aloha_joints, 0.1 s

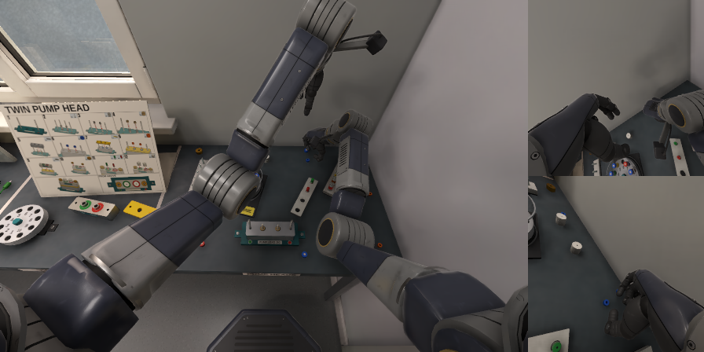R joints -9 48 26 55 4 -72 -42, 667 -176 49, -1 0 -100, 89 46 -1, 14, tips 17 26 106, 17 68 108, 6 44 74, -10 40 66, -22 39 60. L joints -31 78 -12 52 -9 -99 32, 604 -107 311, -1 0 -100, -100 2 1, 56, tips 15 -11 125, 24 -82 126, 6 -82 126, -10 -40 66, -21 -39 59. Torso joints 581. Base. Head 0 52. Camera 110 -1 635, 61 0 -79, 0 -100 0
[-0.538, 1.355, -0.213, 0.913, -0.151, -1.731, 0.556, 0.58, 0.015, -0.011, 0.125, 0.024, -0.082, 0.126, 0.006, -0.082, 0.126, -0.010, -0.040, 0.066, -0.021, -0.039, 0.059, -0.153, 0.843, 0.458, 0.967, 0.078, -1.259, -0.734, 0.15, 0.017, 0.026, 0.106, 0.017, 0.068, 0.108, 0.006, 0.044, 0.074, -0.010, 0.040, 0.066, -0.022, 0.039, 0.060, 0.581, 0.000, 0.000, 0.000, 0.001, 0.907]

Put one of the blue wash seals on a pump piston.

[-0.539, 1.362, -0.213, 0.914, -0.151, -1.737, 0.555, 0.58, 0.015, -0.011, 0.125, 0.024, -0.082, 0.126, 0.006, -0.082, 0.126, -0.010, -0.040, 0.066, -0.021, -0.039, 0.060, -0.143, 0.856, 0.454, 0.890, 0.095, -1.200, -0.769, 0.12, 0.017, 0.025, 0.106, 0.017, 0.066, 0.108, 0.007, 0.044, 0.074, -0.009, 0.040, 0.066, -0.021, 0.039, 0.060, 0.581, 0.000, 0.000, 0.000, 0.002, 0.907]
